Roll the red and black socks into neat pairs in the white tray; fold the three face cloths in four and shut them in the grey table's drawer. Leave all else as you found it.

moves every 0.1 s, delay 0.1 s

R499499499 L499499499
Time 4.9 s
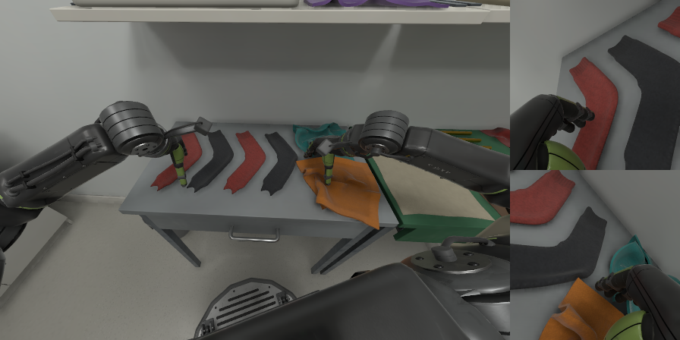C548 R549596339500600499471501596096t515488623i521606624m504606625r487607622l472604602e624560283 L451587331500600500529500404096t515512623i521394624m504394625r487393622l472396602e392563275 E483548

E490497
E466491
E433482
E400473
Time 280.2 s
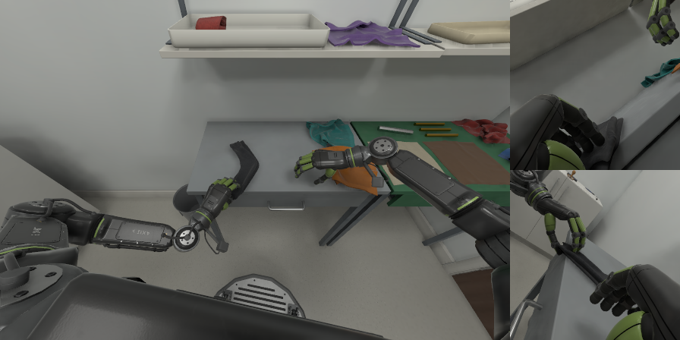C550 R547618340463593506408463516062t515508624i521585626m504585625r487586621l472588609e618578268 L483632334537565567469576443025t515473624i521434626m504433625r487433622l472431609e389585284 E510550

L500497499497500502500t500496500i500505500m500505500r500504500l500504500
L500497499496500503500t500496500m500504500
L500496500495500503500t500498499m500501499r500506500l500506500
L501496500494500503500t500493498i500505498m500502499r500506500l500506500
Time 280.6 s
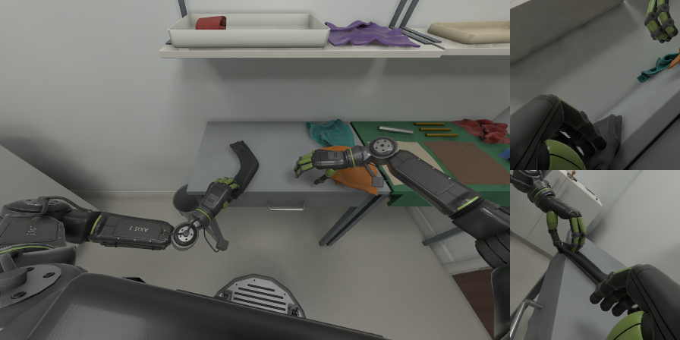C550 R547618340463593506408463516062t515508624i521585626m504585625r487586621l472588609e618578268 L483631334534570563466572439016t515469624i521438626m504437625r487438622l472436610e388584285 E510550

L501496500492500504500t500496500i500504500m500505500r500504500l501504500
L501496501490500505500t499498501m500504501
L500496501489500506500t500500502m500504501
L500497500493500504500t500501500i500501500m500501500r500505500l500505500
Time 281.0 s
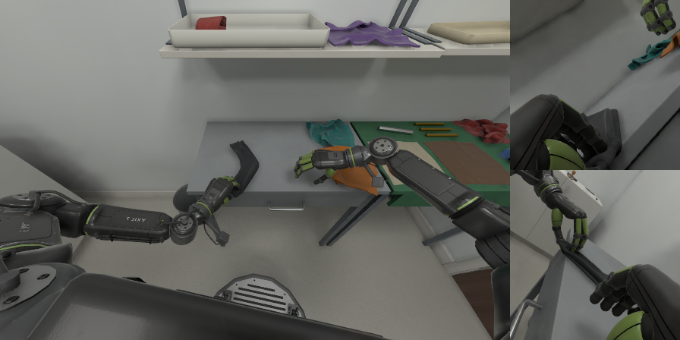C550 R547618340463593506408463516062t515508624i521585626m504585625r487586621l472588609e618578268 L483630335529580552461560430010t515466624i521442626m504441626r487442622l473440609e387580287 E510550

Lt500494498i500505499m500503499r500506500l500506500
Lt500498500i500501500m500501500r500499500l500499500
L500499499t500496501i500505500m500505500r500506500l500503500
Lt500498501i500505500m500505500l500506500
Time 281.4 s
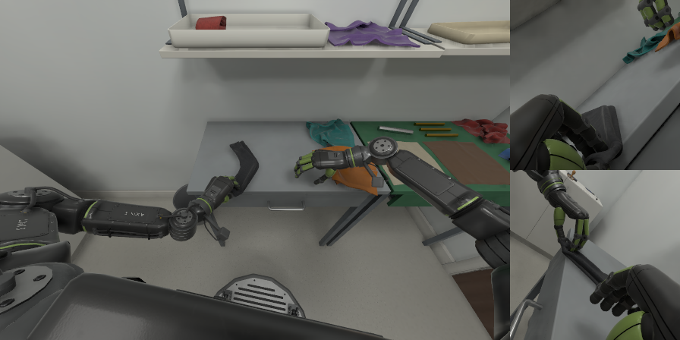C550 R547618340463593506408463516062t515508624i521585626m504585625r487586621l472588609e618578268 L483630335528581551461558429005t515464624i521444626m504443626r487445622l472443610e387579287 E510550

Lt500495500i500506500m500506500l500506500
Lt500499499i500507498m500507499r500504499l500505499
Li500508498m500507499
Lt500495499i500504499m500503499
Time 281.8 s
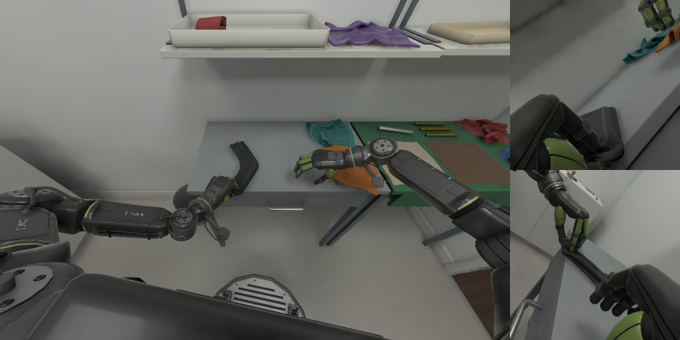C550 R547618340463593506408463516062t515508624i521585626m504585625r487586621l472588609e618578269 L483629335528581551461558429002t515465625i522449626m504448627r487453622l472451609e387579287 E510550

Lt501489498i499505499m500503498
Lt501485496i499507497m500503497
Lt501488497i499507498
Lt501488496m501504498
Lt501487496i499509497
Lt501486496
